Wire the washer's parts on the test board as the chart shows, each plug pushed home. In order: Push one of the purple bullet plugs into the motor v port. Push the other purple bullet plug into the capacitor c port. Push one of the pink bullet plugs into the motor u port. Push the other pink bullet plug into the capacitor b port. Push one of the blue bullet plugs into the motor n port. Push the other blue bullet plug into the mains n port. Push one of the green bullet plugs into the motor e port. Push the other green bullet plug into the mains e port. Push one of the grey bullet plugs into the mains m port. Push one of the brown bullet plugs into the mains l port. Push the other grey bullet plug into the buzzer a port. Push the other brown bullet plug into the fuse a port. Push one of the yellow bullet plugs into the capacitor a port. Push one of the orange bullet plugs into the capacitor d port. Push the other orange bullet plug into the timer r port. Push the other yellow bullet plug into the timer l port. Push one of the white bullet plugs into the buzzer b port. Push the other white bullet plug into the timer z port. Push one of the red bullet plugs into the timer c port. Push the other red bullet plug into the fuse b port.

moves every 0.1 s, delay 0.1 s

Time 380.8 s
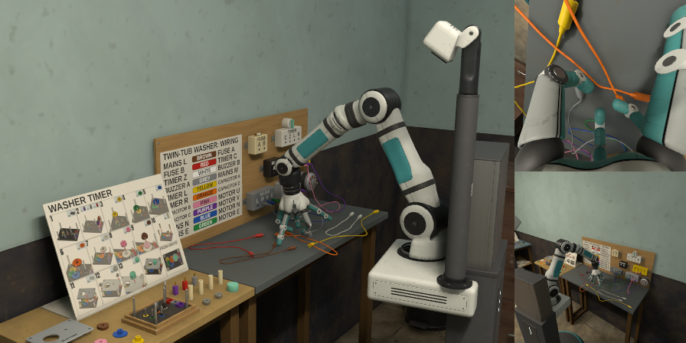C513 R530675784517598512442500581039t500472633i613463629m516522633r483522633l387464629e585557722

R505489498500500501500
R504486499497500505500
R503486501494500509500
R503490502492500511500
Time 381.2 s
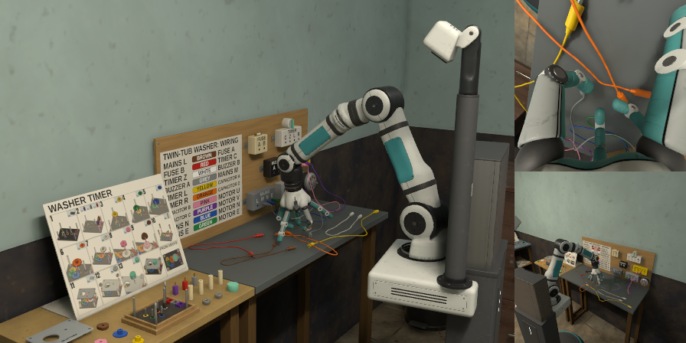C513 R531671783512599509442500581039t500472633i613463629m516522633r483522633l387464629e590555720

R501493500492502511500
R494493492495510507500
R486491483498519502500
R481493476499526500500
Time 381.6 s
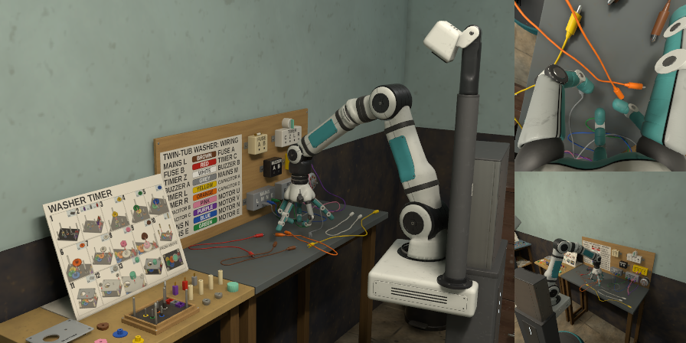C513 R529668781500600499450500587039t500472633i613463629m516522633r483522633l387464629e592554719

R479495474498529500500
R479497474498530500500
R479498474498531500500
R479499474498531500500
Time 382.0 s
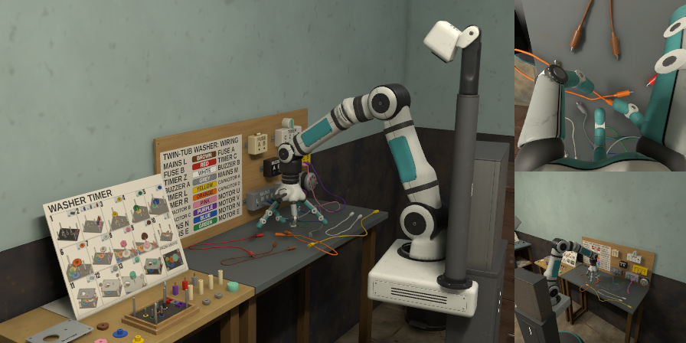C513 R521666771500600498486502599039t500472633i613463629m516522633r483522633l387464629e591554717

R479499474498530501500
R480500475498528501500
R482501478498526501500
R486503482498521501500
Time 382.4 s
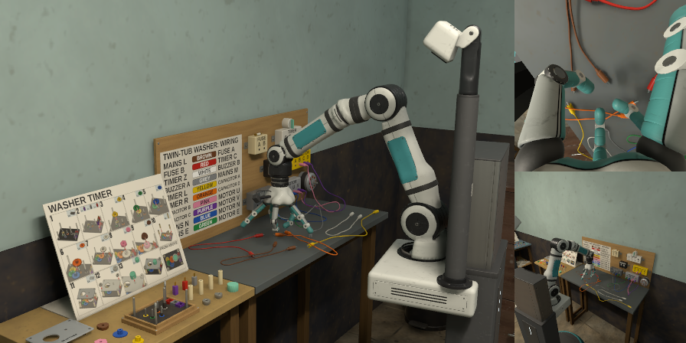C513 R510666758498600495536505593039t500472633i613463629m516522633r483522633l387464629e587555714

R490503486499516501500
R495502492499509501500
hold
hold
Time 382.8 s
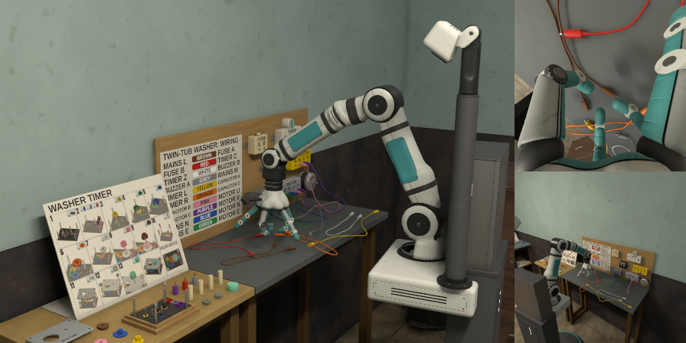C513 R506667753496600494554507584039t500472633i613463629m516522633r483522633l387464629e586555713

hold
R502509500500495500500
R503519500500491500500
R503524500500492500500
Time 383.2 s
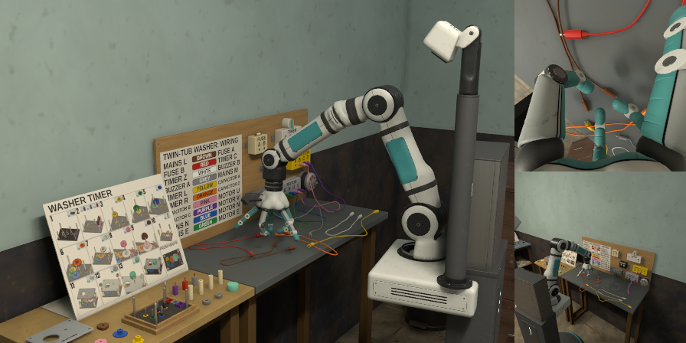C513 R506669753496600494551507586039t500472633i613463629m516522633r483522633l387464629e585555714

R503521500500494500500
R502516500
R501511500
R501507500
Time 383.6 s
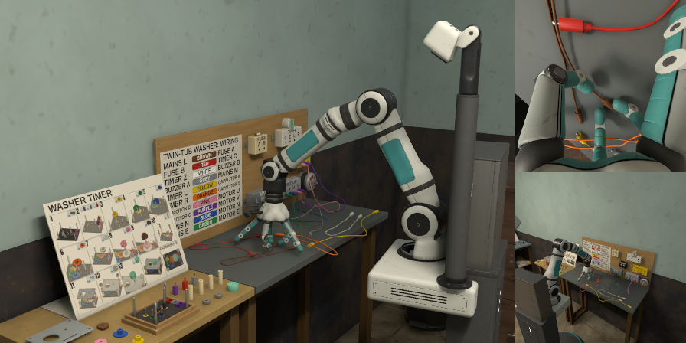C513 R507679753497600494543507590039t500472633i613463629m516522633r483522633l387464629e581558716

R501504500
hold
hold
Rt500502500m499499501r501500501
Rt500505500m497496501r503497501
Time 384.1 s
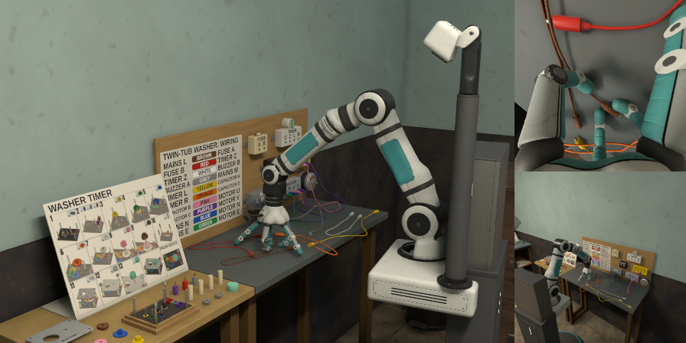C513 R507680753497600494543507590039t500472633i613463629m516522632r483521632l387464629e581558717

Rt500508500m495494501r505494501
Rt500505500m497496500r503497500
Rt500504500m497496500r503496500
Rt500500499m499500500r501500500l501500501
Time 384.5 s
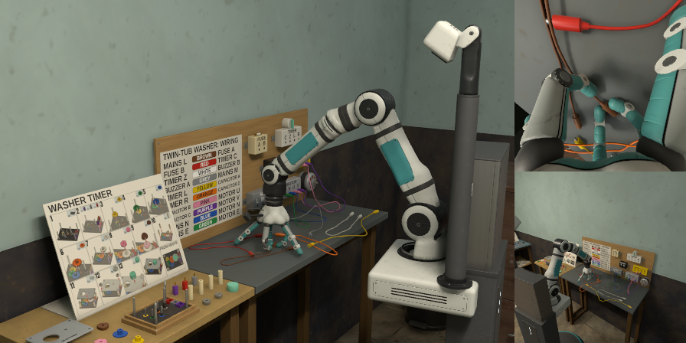C513 R507680754497600494543506590026t500480633i613463629m513517632r487517632l387464629e581558717

Rt500502498i497501502m498498499r502498499l503501503
Rt500504497i494502505m497497498r504497498l506502505
Rt500505497i494502505m496496497r504496497l506502505
Ri494502505r504497498l506502505
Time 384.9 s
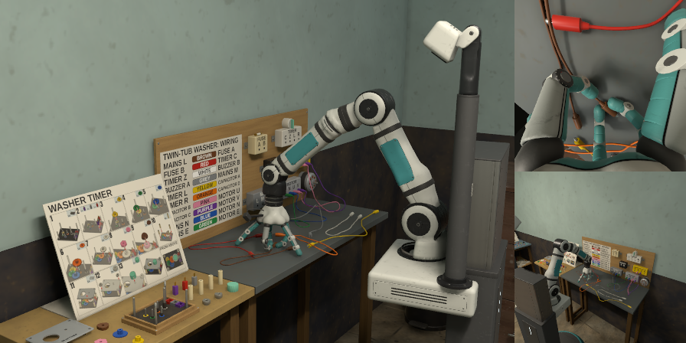C513 R507681753497600494543507590020t500484630i608465633m512514631r487514631l392465633e580558717

Rt500502499i494502505l506502505
Ri494502504l506502505
Rt500501500i494502504m496498499l506502504
Ri494502504r504498498l506502504
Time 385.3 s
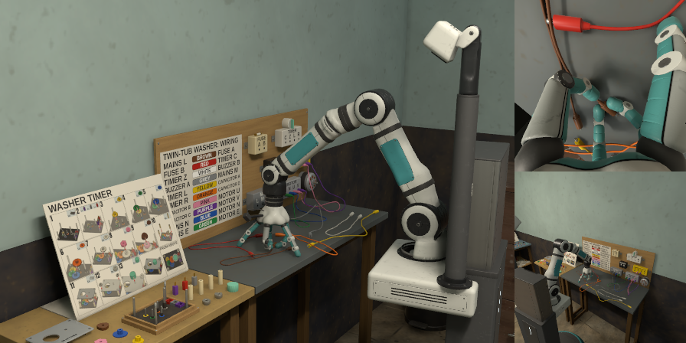C513 R507680753497600494543507590018t500485629i604467636m512513631r487514631l396466636e581558717

Rt500501500i494502504l506502504
Rt500501500i493502504m496498498l506502504
Rt500502500r505498498l507502504
R502499500i493502504
